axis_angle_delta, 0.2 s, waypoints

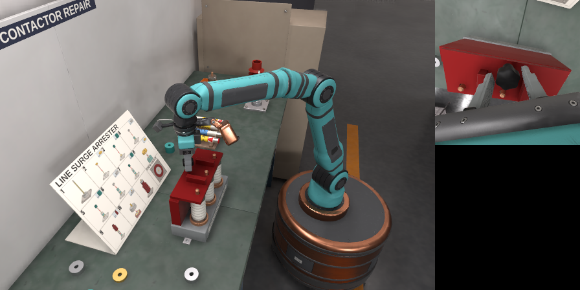R 729 388 208, 0 1 -100, 11 -99 -1, 48. Camera 642 1196 878, -1 -80 -60, -100 2 -1

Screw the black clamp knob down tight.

position: 0.0 0.0 -0.1; rotation: 0.00 0.00 -1.00 12.5; gripper: 0.8
